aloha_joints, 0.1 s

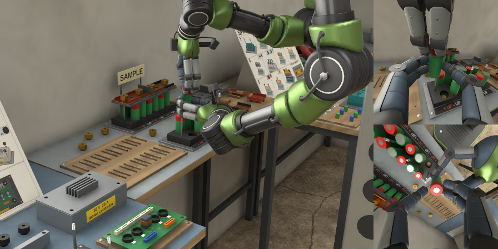R joints -44 1 107 -42 -105 -101, 406 -8 1030, 0 0 -100, -67 74 0, 30, tips 0 -24 145, 12 23 147, -12 23 147. L joints -18 -22 81 112 -58 -38, 398 -3 987, 87 -50 0, -50 -87 0, 20, tips 0 18 145, 12 -19 147, -12 -19 147. Torso joints 816. Base. Camera -150 1258 1463, 37 -85 -37, -91 -41 2
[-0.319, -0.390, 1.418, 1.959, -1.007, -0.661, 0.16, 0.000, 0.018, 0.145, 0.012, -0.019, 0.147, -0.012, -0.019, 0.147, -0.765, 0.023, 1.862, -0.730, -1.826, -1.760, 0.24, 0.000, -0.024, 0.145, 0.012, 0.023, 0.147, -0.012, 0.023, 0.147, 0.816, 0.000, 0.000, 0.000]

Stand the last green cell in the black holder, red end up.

[-0.320, -0.390, 1.418, 1.960, -1.005, -0.661, 0.04, 0.000, 0.005, 0.141, 0.012, -0.007, 0.143, -0.012, -0.009, 0.144, -0.765, 0.023, 1.862, -0.730, -1.826, -1.760, 0.18, 0.000, -0.020, 0.145, 0.012, 0.018, 0.147, -0.012, 0.018, 0.147, 0.816, 0.000, 0.000, 0.000]
